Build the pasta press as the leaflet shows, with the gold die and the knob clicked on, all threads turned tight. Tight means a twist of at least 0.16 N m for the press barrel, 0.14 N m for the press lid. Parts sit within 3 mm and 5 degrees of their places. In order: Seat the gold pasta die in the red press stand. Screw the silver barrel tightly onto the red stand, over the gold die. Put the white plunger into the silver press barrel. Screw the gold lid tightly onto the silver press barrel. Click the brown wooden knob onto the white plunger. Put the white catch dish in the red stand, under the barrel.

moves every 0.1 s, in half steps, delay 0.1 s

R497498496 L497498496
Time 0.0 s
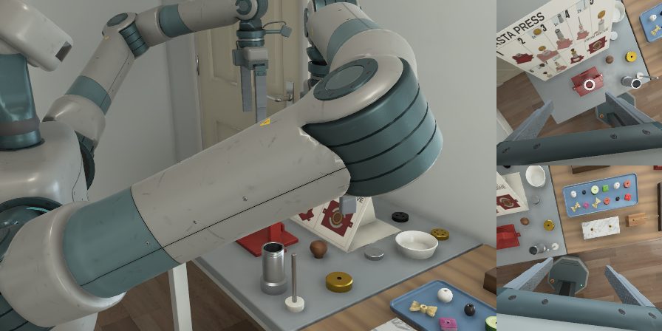C520 R533584440500600500524500403128e528531356 L502584562500600500524500403128e422534586

B502503503
B509510510
B517519519
B525528527
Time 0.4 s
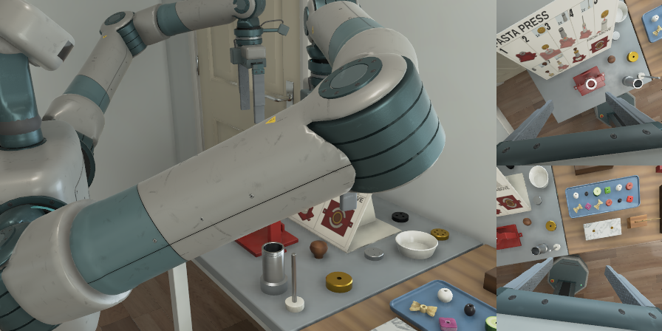C520 R534584444500600500526500403128e530531359 L501583566500600501526501403128e421534588

R502502510 B531537535
B536543541
B539547545
B541548547
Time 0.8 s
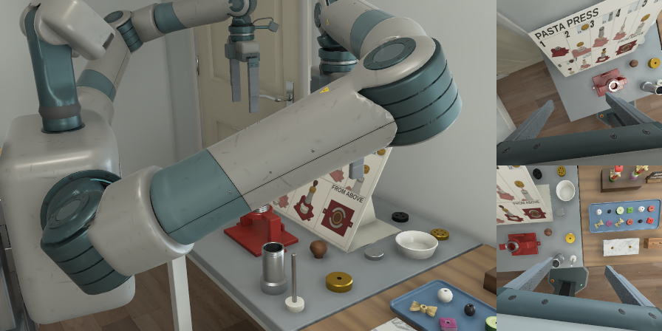C520 R541585479500600500537500407128e545531391 L495585597499600500537500407128e414534607

B540548547
B538546545
B534541541
L497494494 B529534534
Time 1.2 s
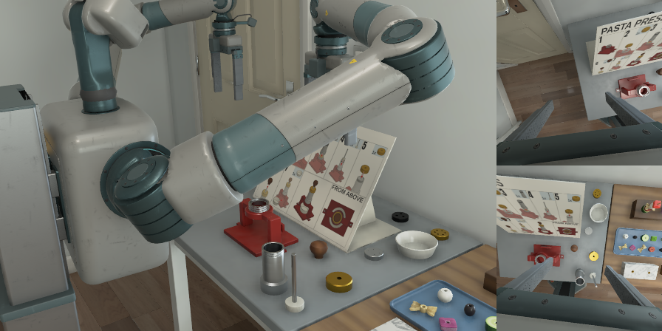C520 R543585523500600499549500413128e560531436 L481585633500600500549500413128e399534632

B523526527
B516518518
B507508508
hold
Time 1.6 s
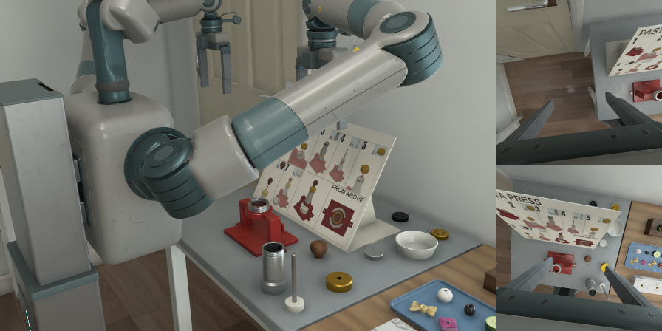C520 R542584545500600499555499417128e566531463 L472585651500600500555500417128e389534645

hold
hold
hold
hold
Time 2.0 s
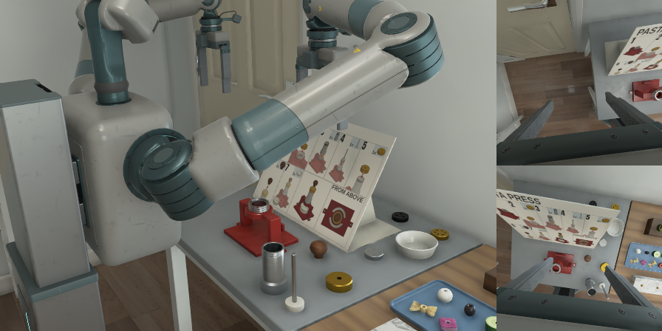C520 R542584544500600500555500417128e566531464 L472584649500600500555500417128e389534645

hold
hold
hold
R523498502500500500460
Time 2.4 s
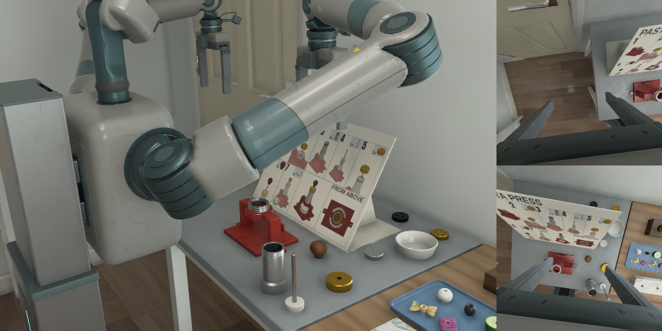C520 R542584545500600500555500417128e566531464 L472584650500600500555500417128e389534646

R551496512500500500460
R587496522500500500460 L500500500
R610496524500500500480
R624498526e506520521
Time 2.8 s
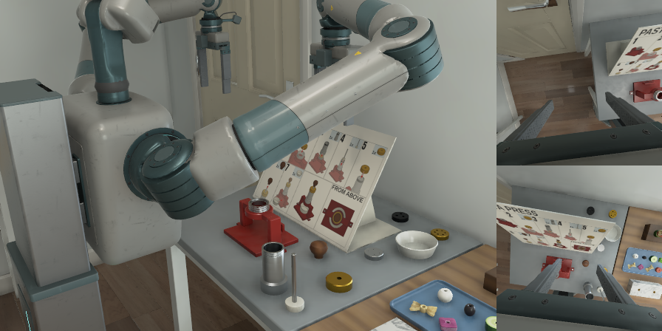C520 R552584548499600499555500417071e567533465 L472584650500600500555500417128e389534646

R628502525
R624508524
R615518519
R604528513
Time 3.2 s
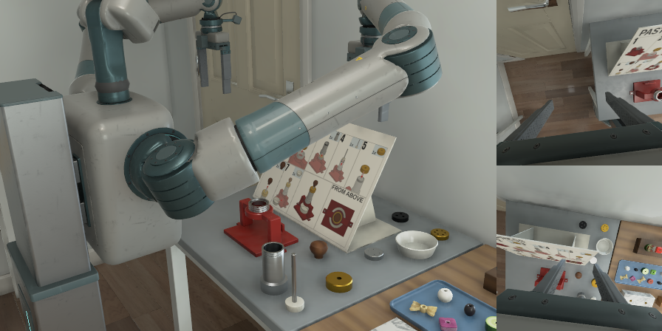C520 R572584552499600499555500417068e568537470 L472584650500600500555500417128e389534646

R592534507
R579546501
R570556494
R567574489
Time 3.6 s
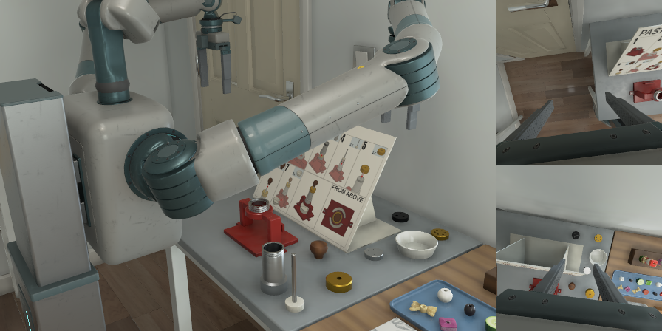C520 R591592554499600499555500417068e569543474 L472584650500600500555500417128e389534646

R564588483502500498500
R561602477e518554487
R558610472
R555614468
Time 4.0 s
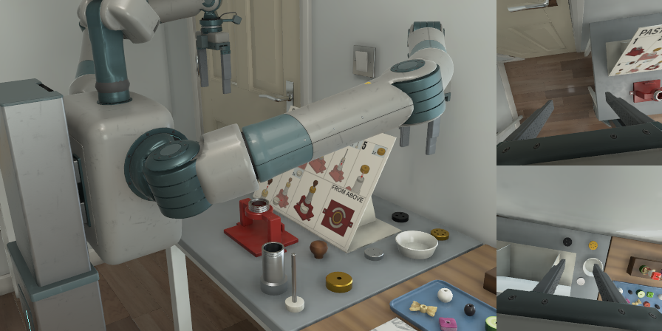C520 R603609551499600499555500417068e572552473 L472585650500600500555500417128e389534646

R551618467
R547620468
R543620468
R534618474
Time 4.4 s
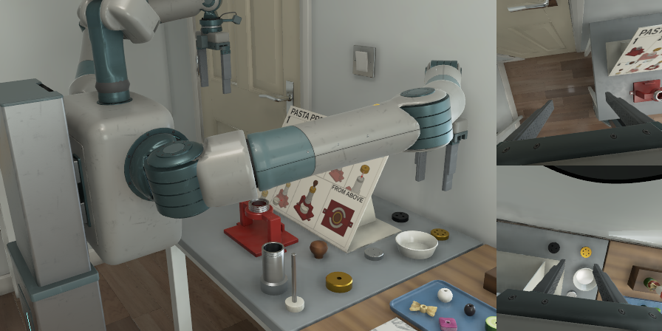C520 R611628547499600500555500417068e575563469 L472584650500600500555500417128e389534646

R527614479
R516592485
R509566490
R503534495
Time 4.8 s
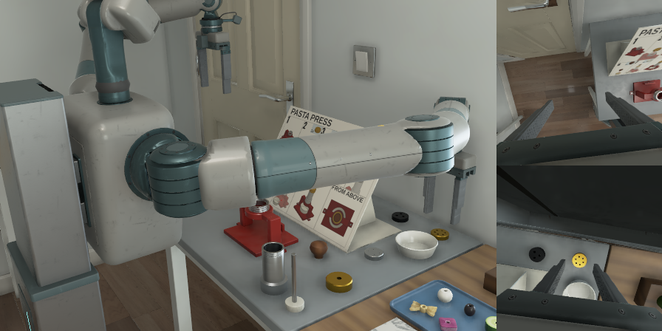C520 R617650543499600500555500417068e577574468 L472584650500600500555500417128e389534646

hold
hold
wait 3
R497496496
hold
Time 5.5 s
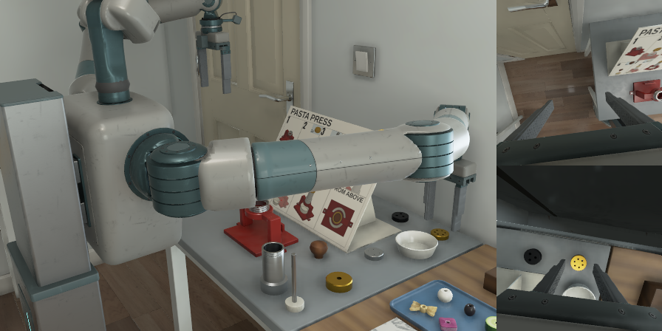C520 R617653543500600500555500417068e577577468 L472584650500600500555500417128e389534646

hold
hold
R498516498
R498532498
R495542497
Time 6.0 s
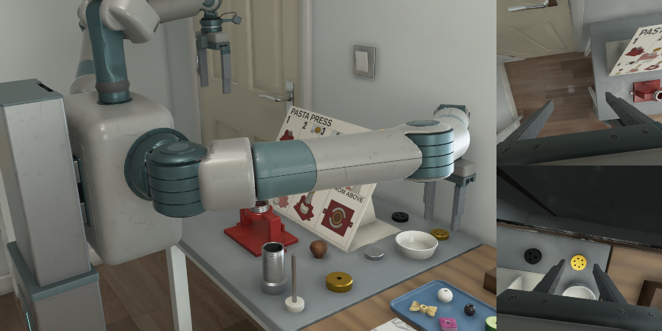C520 R617653543500600500555500417068e577577468 L472584650500600500555500417128e389534646

R498538498502500500500
R498524498
hold
hold
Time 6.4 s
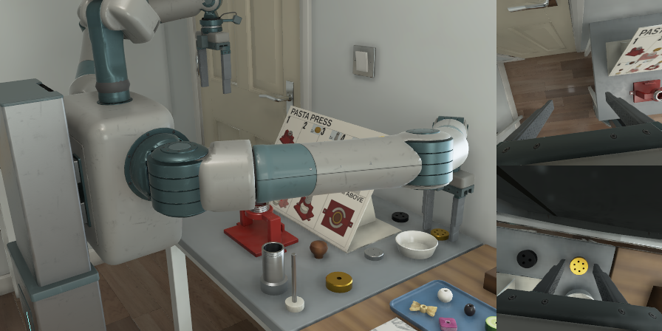C520 R617660543500600500555500417068e577581468 L472584650500600500555500417128e389534646

hold
R500498498500500500460
R500498498500500500460
R498498498500500500460
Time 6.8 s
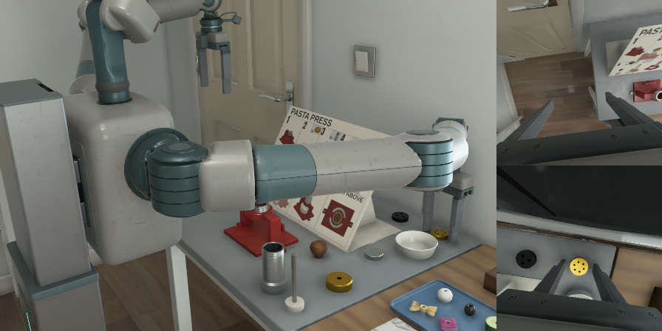C520 R617661543500600500555500417051e577581468 L472584650500600500555500417128e389534646

R498498498500500500460
R497494496500500500490
R499476496500500500490
R497456494500500500490
R494446491
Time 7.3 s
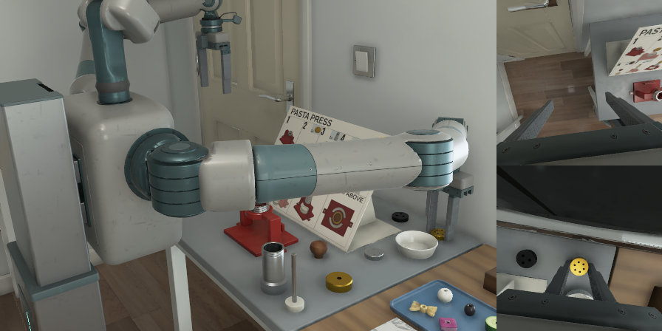C520 R617660543500600500555500417043e577581467 L472585650499600500555500417128e389534646

R487448482500498500500e501466482
R479448471500496500500e502466465
R466446457500496500500
R450446444500496500500
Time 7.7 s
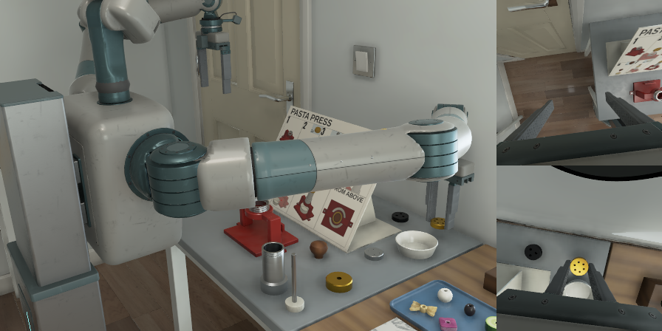C520 R615652541500600500556500417043e578575463 L472585650500600500555500417128e389534646

R435448430500494502500
R420452424500494502500
R410456424500494502500
R404462435498494502500
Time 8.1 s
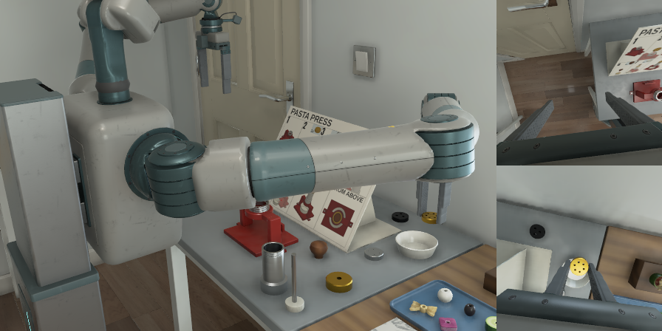C520 R605642529501600501559500419043e578569447 L472584650500600500555500417128e389534646

R402466448498494502500e492482439
R401472466498494502500e493482459
R399476479500494502500e494482477
R394478496500494502500e497486496
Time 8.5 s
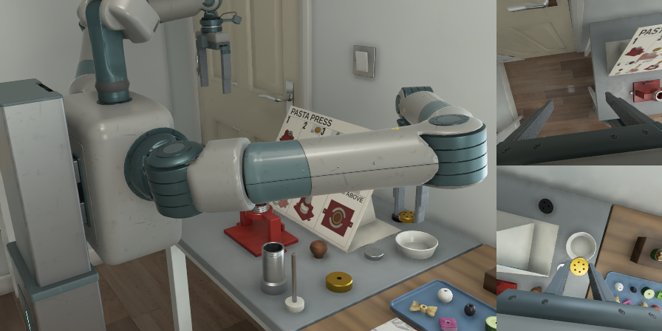C520 R587636519501600501562500421043e577566434 L472584650499600500555500417128e389534646

R386480509498494502500e500484514
R380480524498492502500e503480540
R378482535498492502500e504480558
R379484543500492502500e504480568
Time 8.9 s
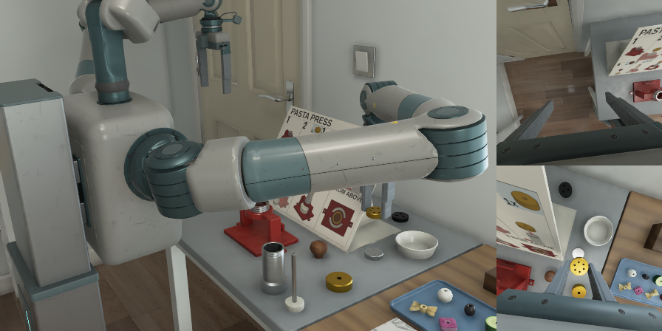C520 R568632520501600500565500424043e576562436 L472584650499600500555500417128e389534646

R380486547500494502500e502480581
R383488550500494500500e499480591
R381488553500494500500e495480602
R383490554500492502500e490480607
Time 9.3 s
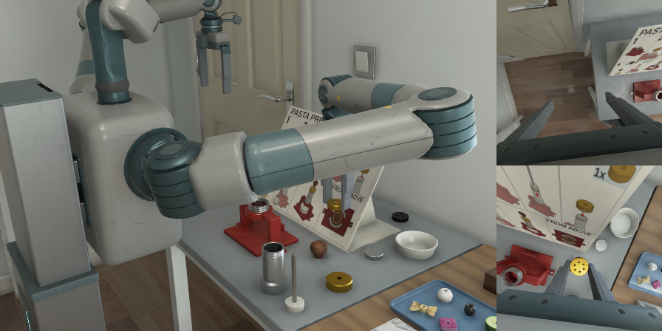C520 R546630529500600500568500427043e576558449 L472584650499600500555500417128e389534646

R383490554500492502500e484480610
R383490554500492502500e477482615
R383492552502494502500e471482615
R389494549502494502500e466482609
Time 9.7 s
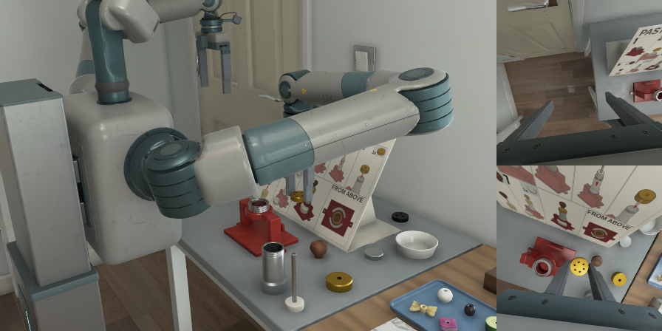C520 R525628539500600500571500430043e573554470 L472585650499600500555500417128e389534646

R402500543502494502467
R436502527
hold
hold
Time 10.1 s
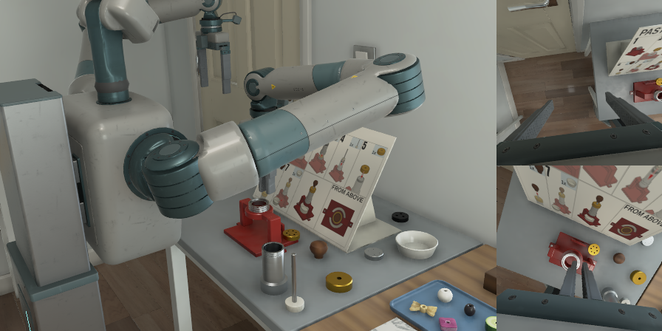C520 R508628547500600500574500433000e567551488 L472585650500600500555500417128e389534646

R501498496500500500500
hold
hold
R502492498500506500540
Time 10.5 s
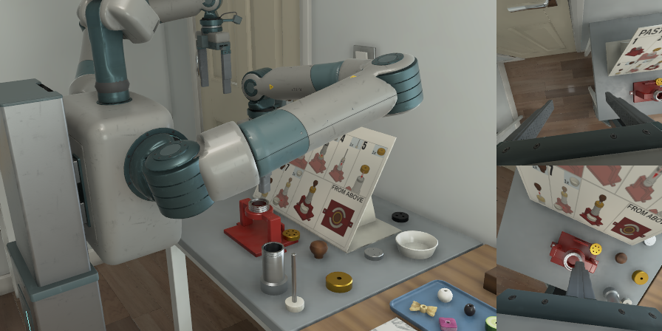C520 R507628547500600500574500433000e567551489 L472584650499600500555500417128e389534646

R508486497500512500540
R516486497500518500540
R522492496500522500537
R528502495500526500500
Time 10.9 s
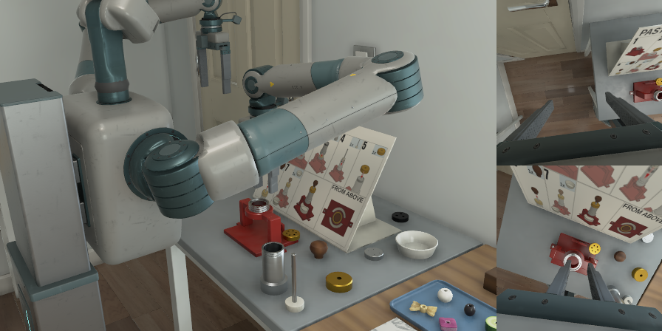C520 R508627548500600500570500428040e567550487 L472584650500600500555500417128e389534646

R534508494500528500500
R539516493500534500500
R541522493500538500500
R539528491502538500500
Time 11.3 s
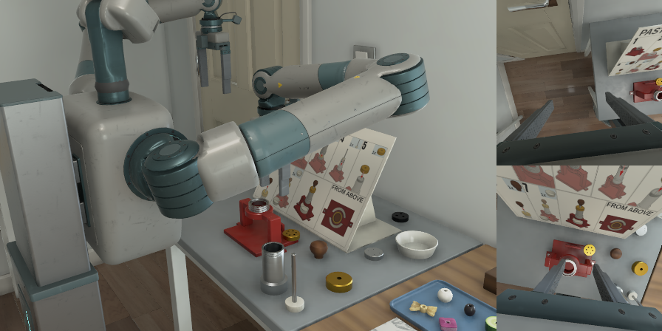C520 R514628547500600500556500417068e569551483 L472584650500600500555500417128e389534646

R535528490502536500500
R529528489500534500500e509512480
R522528488500532500500
R516530489500530500500
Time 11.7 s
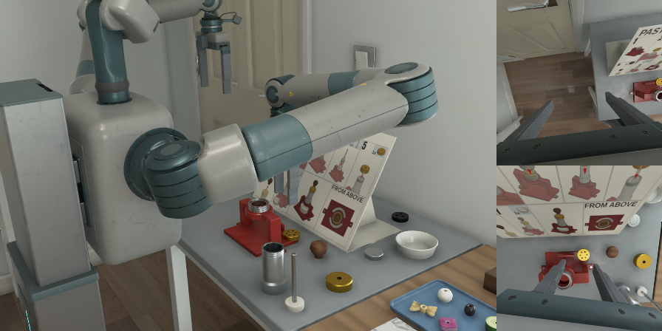C520 R520633546500600500538500407068e571554478 L472584650500600500555500417128e389534646

R512534490500530500500
R507538491500532500500
R502544489500534498500
R501546492500536498500
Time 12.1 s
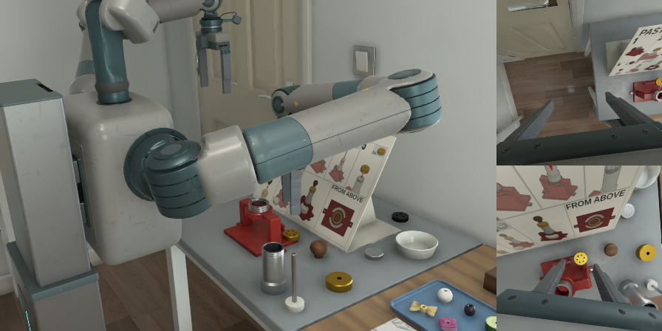C520 R523639545500600500519500402068e573557477 L472584650500600500555500417128e389534646

R497544492500536500500
R497536494502532500500
R497526496502524500500
R499514496
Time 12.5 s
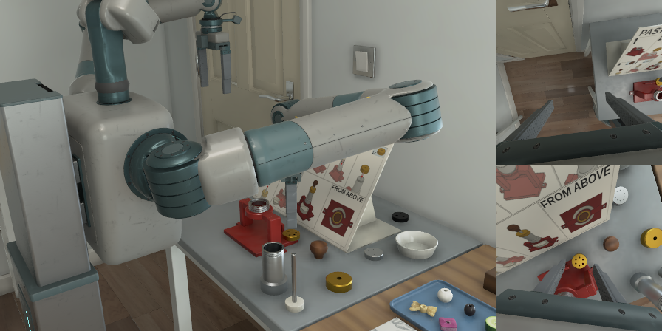C520 R523647544500600499497499400068e573562478 L472584650500600500555500417128e389534646

R500506498
R500500498
hold
hold
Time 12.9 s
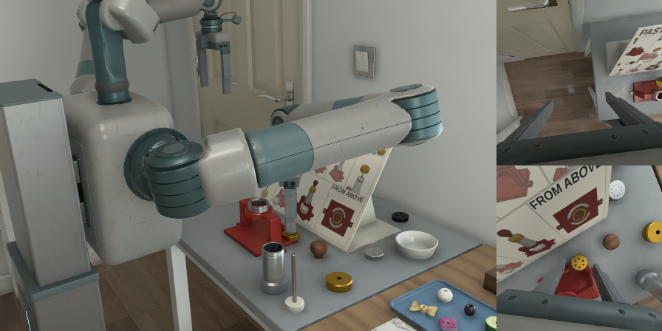C520 R523650543500600500489500401068e574563478 L472584650500600500555500417128e389534646

R500516498
R500532498e501516506
R497542496e501524508
R498536498
R497524496
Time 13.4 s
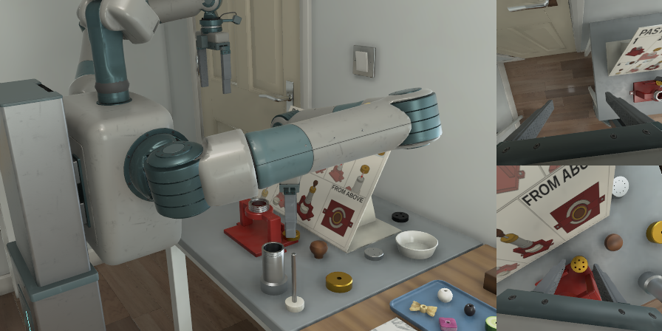C520 R523654543500600500489500401068e574565479 L472585650500600500555500417128e389534646

hold
hold
R500498498
hold
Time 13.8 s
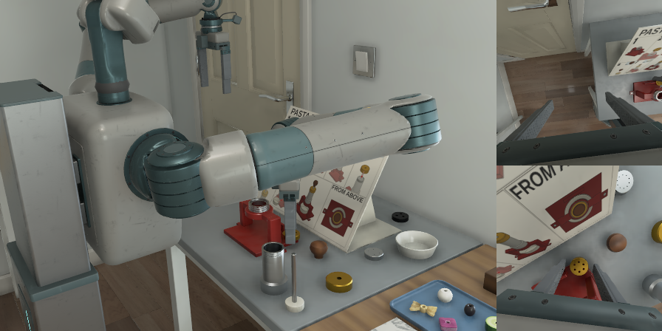C520 R523658543500600500489500401068e574568479 L472584650500600500555500417128e389534646

R500498498500500500460
R500498498500500500460
R500498498500500500460
R500498498500500500490
R500494498500500500490
R500478498500500500490
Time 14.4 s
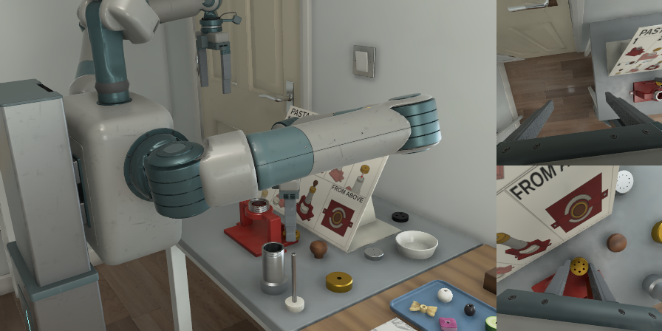C520 R523658543500600500489500401044e574568479 L472584650500600500555500417128e389534646

R500460498
R502448502
R505448503
R510442509500502500500
